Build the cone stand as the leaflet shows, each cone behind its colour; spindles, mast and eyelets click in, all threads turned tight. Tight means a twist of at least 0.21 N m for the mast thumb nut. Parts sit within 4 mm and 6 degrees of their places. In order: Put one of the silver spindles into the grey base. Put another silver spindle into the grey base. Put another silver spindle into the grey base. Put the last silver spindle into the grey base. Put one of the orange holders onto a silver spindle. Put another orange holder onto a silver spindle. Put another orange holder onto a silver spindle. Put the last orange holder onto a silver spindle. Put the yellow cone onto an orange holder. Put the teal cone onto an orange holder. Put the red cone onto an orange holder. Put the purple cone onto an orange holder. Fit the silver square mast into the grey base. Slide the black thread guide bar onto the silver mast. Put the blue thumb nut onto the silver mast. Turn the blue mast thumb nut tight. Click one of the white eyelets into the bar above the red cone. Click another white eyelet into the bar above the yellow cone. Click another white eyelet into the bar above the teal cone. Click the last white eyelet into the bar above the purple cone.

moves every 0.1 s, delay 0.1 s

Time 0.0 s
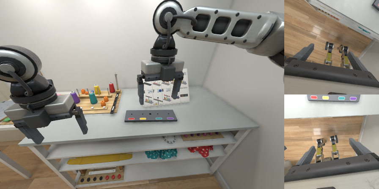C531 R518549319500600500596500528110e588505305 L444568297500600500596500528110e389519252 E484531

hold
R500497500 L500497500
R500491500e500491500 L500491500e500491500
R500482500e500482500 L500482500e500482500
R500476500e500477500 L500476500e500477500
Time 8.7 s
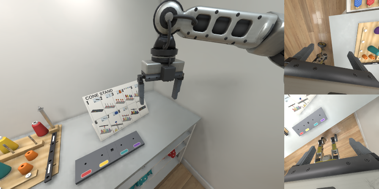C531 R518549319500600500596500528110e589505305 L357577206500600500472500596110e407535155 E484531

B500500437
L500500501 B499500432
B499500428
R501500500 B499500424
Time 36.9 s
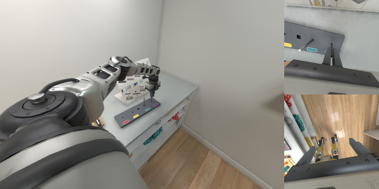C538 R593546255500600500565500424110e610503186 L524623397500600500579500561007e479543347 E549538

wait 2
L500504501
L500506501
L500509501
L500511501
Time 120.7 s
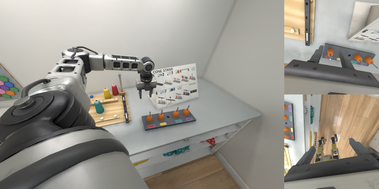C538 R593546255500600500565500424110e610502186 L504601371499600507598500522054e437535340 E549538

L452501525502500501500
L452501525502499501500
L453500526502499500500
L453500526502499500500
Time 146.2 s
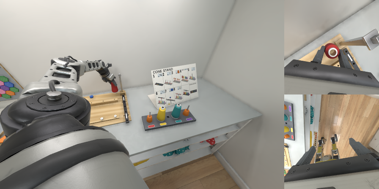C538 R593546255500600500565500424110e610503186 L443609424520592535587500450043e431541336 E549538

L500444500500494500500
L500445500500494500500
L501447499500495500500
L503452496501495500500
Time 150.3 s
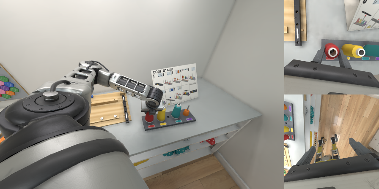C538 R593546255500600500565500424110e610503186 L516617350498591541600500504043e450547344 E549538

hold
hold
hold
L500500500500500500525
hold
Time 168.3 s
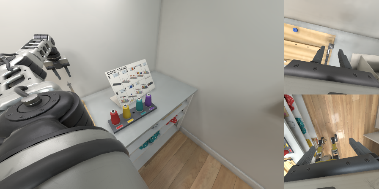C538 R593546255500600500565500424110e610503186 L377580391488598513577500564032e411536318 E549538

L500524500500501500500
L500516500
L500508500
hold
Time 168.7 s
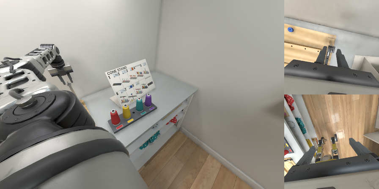C538 R593546255500600500565500424110e610503186 L377589391488598513577501563032e410538317 E549538

L500500500
hold
hold
L500500500500500500468
hold
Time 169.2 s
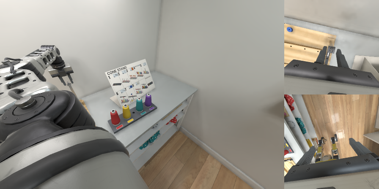C538 R593546255500600500565500424110e610503186 L377589391489598513577500563031e410538317 E549538

hold
hold
L500495500
L500486500
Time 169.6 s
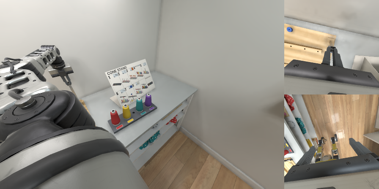C538 R593546255500600500565500424110e610503186 L377589391489598513577500563009e410538317 E549538

L500476500
L501469500
L504466500
L509466499
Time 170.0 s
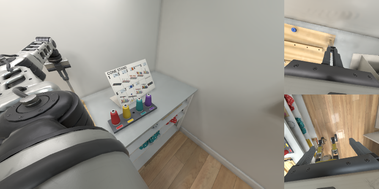C538 R593546255500600500565500424110e610503186 L377578391489598513577500563009e411535318 E549538

L516468498
L522472498
L530477497e496503496
L537482496e496505495
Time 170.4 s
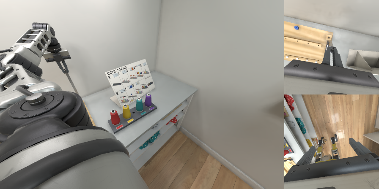C538 R593546255500600500565500424110e610503186 L385565390488598513577501563009e411533317 E549538

L543486496500501499500e496503495
L548490495
L552493495
L553496495e500495499
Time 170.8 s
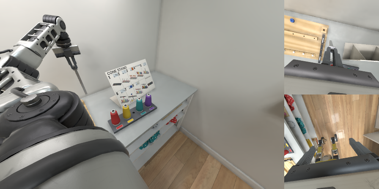C538 R593546255500600500565500424110e610503186 L407560388489598514578500563009e409534315 E549538

L554498495500501500500e501490501
L554499495e504493505
L555500495
L555500495
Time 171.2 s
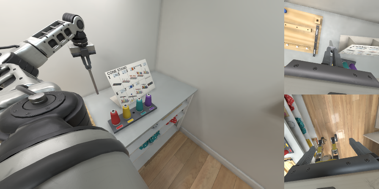C538 R593546255500600500565500424110e610503186 L427559386488598514578501562009e409532316 E549538

L554499495
L553499495500501499500
L553499494
L553499493
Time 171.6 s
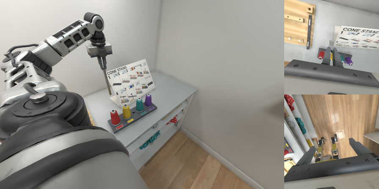C538 R593546255500600500565500424110e610503186 L450559384489598514579500562009e415532322 E549538

L553499490
L552499488
L548499485500501500500
Re500500499 L542499482e519498513
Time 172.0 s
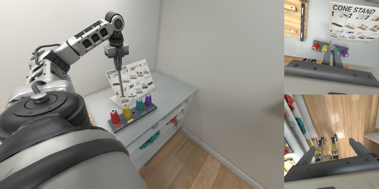C538 R593546255500600500565500424110e610503186 L475558379489598514579500561009e427534334 E549538

L533503480e512496507
L524507478e505497503
L516519481
L510532486
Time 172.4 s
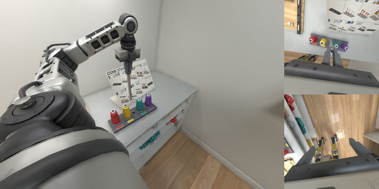C538 R593546255500600500565500424110e610503186 L485561371489598514579500561009e430533336 E549538

L507542490
L504547494
L502542496500501500500
L500531498
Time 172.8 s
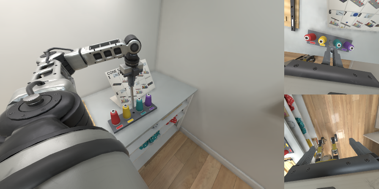C538 R593546255500600500565500424110e610503186 L488581367489598514580500560009e427536334 E549538

L500518499
hold
hold
L500499500
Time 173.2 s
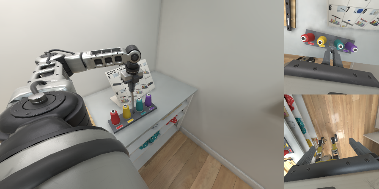C538 R593546255500600500565500424110e610503186 L488586367489598514580500560009e427536333 E549538

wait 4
L500500500
L499501501
L498502501499501499500
hold
L500502500500500500500
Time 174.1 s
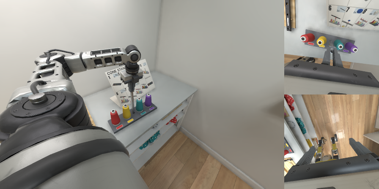C538 R593546255500600500565500424110e610503186 L488586368490599514580500560009e426536333 E549538

L500504500
L500506500
L500506500
L500509500
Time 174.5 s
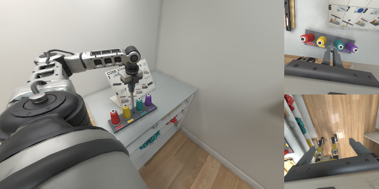C538 R593546255500600500565500424110e610503186 L488587368490599514580500560009e426536333 E549538

L500500501
L499500500
hold
hold
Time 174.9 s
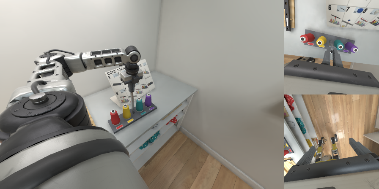C538 R593546255500600500565500424110e610503186 L488587368490599514580500560009e426536333 E549538

hold
hold
L498498500
L498496500
L499496500
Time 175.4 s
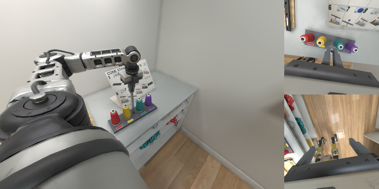C538 R593546255500600500565500424110e610503186 L487587368490599514580500560009e426536333 E549538

hold
L500499500
hold
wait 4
L502500499500499501500
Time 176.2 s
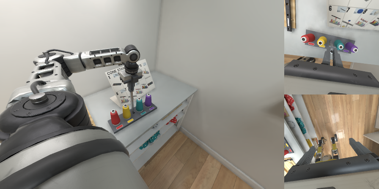C538 R593546255500600500565500424110e610503186 L487586368490599514580500560009e426536333 E549538

L503501499
hold
L500503500
L500504500
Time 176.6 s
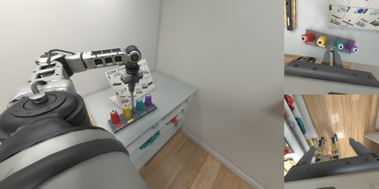C538 R593546255500600500565500424110e610503186 L488587367489598514580500560009e427536333 E549538

L500505500
L500506500
L500509500
L500500501500500500500
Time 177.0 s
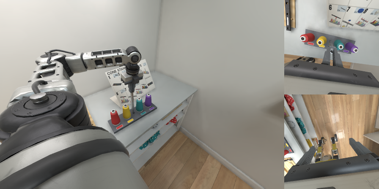C538 R593546255500600500565500424110e610503186 L488587368489598514580500560009e427536334 E549538

hold
hold
hold
L500500499
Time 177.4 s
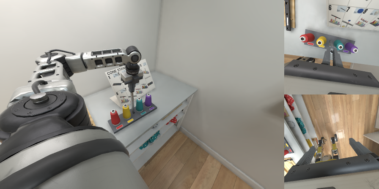C538 R593546255500600500565500424110e610503186 L488587368489598514580500560009e427536334 E549538

hold
hold
L499499499499501500500
L499496498
L499495499
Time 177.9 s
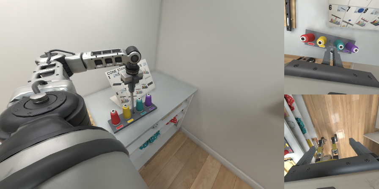C538 R593546255500600500565500424110e610503186 L488587367489598514580501560009e427536333 E549538

hold
hold
L500500500500500499500
hold
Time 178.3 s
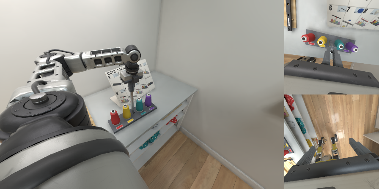C538 R593546255500600500565500424110e610503186 L488586367489599514580501560009e427536333 E549538

hold
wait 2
L501500500500500501500
L502500501501500501500
L502501501
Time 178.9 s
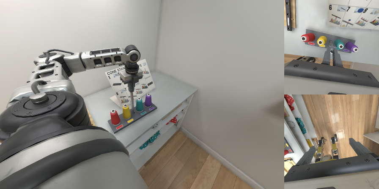C538 R593546255500600500565500424110e610503186 L488586367490599513580500560009e427536333 E549538

L501502500
L501504499
L500505499
L500505500
